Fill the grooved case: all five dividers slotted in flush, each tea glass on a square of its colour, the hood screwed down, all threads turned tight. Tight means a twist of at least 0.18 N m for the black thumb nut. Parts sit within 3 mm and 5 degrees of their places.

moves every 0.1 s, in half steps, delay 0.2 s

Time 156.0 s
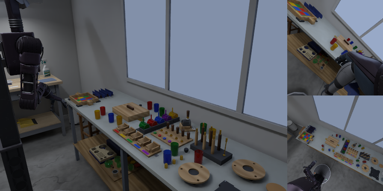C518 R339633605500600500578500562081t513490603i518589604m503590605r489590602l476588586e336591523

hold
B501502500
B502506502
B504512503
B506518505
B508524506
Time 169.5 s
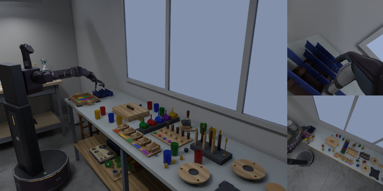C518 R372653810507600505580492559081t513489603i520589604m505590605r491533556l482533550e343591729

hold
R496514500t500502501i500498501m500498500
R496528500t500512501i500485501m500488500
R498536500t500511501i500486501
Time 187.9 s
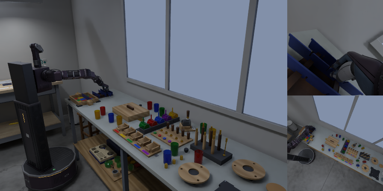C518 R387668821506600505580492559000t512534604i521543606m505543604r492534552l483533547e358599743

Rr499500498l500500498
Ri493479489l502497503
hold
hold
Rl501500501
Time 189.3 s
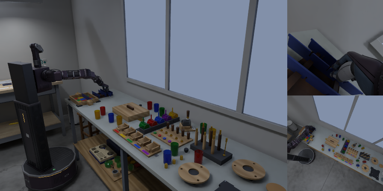C518 R387667821506600505580492560000t512534604i520543606m506544605r491534550l484530548e358598743

R482420482e513444471
R460424459e520440452
R441446437e523456436
R428474421500500500500e522472432
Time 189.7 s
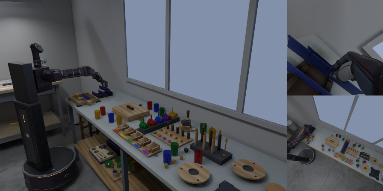C518 R384655819507600505580491560000t512534604i520543606m506544605r491534550l484530548e360592739

R421490415
R419498414
R422498421
R439498439500500500500
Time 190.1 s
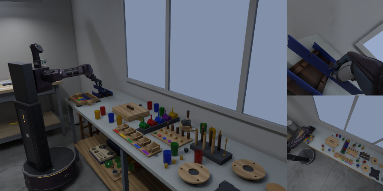C518 R368650801507600506580491559000t512534604i520543606m506544605r491534550l484530548e365585723

R459498457e505498474
R478500479e501494490
hold
hold
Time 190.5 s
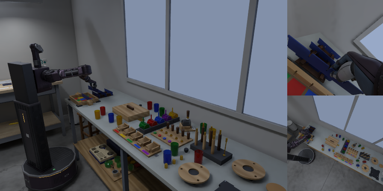C518 R359649792508600506580490559000t512534604i520543606m506544605r491534550l484530548e366584717

R498500500
hold
hold
B496501500
B486505500
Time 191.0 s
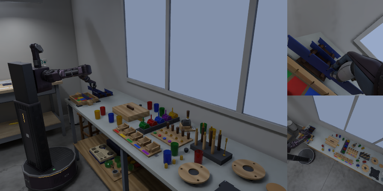C518 R359650791507600506580491559000t512534604i520543606m506544605r491534550l484530548e366584718

B471511500
B459515500
B451518500
B448519500
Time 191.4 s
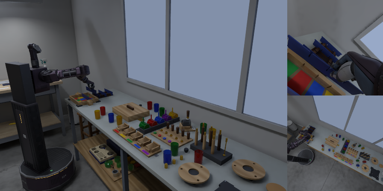C518 R350650785507600505580491560000t512534604i520543606m506544605r491534550l484530548e356584710

B451518499
B460515499
B473510500
B487505500
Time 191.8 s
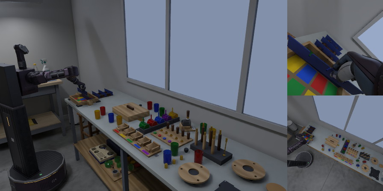C518 R331649770508600506580490559000t512534604i520543606m506544605r491534550l484530548e338584697

hold
hold
hold
hold
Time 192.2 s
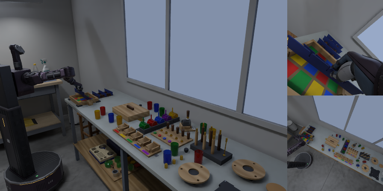C518 R329650769507600505580491559000t512534604i520543606m506544605r491534550l484530548e336584695

hold
hold
hold
hold
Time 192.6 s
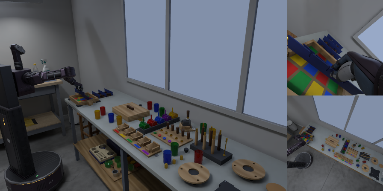C518 R329650769507600506580491559000t512534604i520543606m506544605r491534550l484530548e336584695

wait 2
R498510500
R500524500502502502500
R500532502
R502530502504502502500
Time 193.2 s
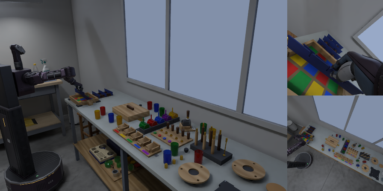C518 R329651769507600506580491559000t512534604i520543606m506544605r491534550l484530548e336586695

R502530500504504502500
R502528500
R498520500502502502500
R498510500
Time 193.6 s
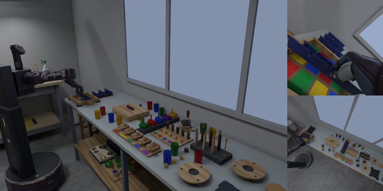C518 R330658769505600508582492557000t512534604i520543606m506544605r491534550l484530548e336590696

R498502500500500500500
hold
hold
hold
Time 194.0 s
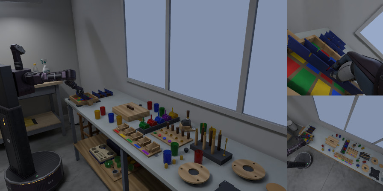C518 R330660770504600508582492557000t512534604i520543606m506544605r491534550l484530548e336591696

hold
hold
hold
R498506500
R498512500
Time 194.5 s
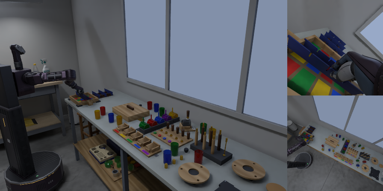C518 R330660770504600508582492557000t512534604i520543606m506544605r491534550l484530548e336591696

R498510500
hold
hold
hold
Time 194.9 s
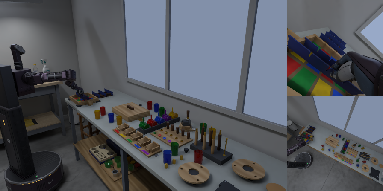C518 R330661770504600508582492557000t512534604i520543606m506544605r491534550l484530548e336592697

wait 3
R498508500
R498514500
R498520500e497504512
R498524500498500500500e499508508
R498524500e499508508
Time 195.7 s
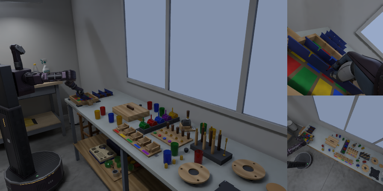C518 R330663770504600508582492557000t512534604i520543606m506544605r491534550l484530548e336592698

R498522500e499512506
R498520500e499512506
R498518500
R498512500
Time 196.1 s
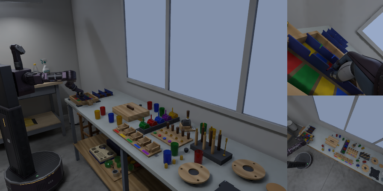C518 R330667770505600507582492557000t512534604i520543606m506544605r491534550l484530548e336594699

R498510500
hold
R498508500
hold
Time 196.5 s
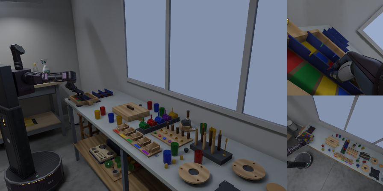C518 R330669770505600508582492557000t512534604i520543606m506544605r491534550l484530548e336595699

hold
Rt503521491i497489496m499491495l500500501
R498506500t500499500i500499500m500499500l500500501
Rt500498500i500502500m500502500l501500500
Rt500497500i500505501m500504500l501500500
Rt500491500i499512500m500511500r500500502l500501500
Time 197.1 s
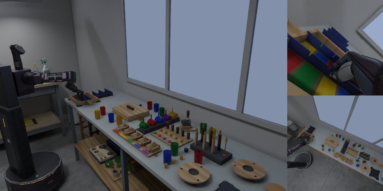C518 R330669770505600508582492557000t512532604i521544606m506545605r491534549l483530548e336595699

Rt500489500i499516500m500512500l499502501
Rt500493500i499509499m499507500
Rt500498500i499502499r500500502l500501502
Rl500501501
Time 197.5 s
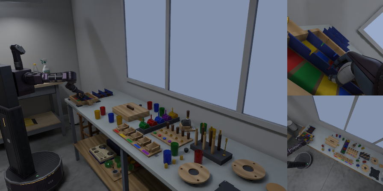C518 R330670770504600507582492557020t512523604i520557606m506555605r491534551l482531548e336595699

Rr500500502
Ri500499500r500500502
R498492500
R498478500r500500502
R502458504
R507436513
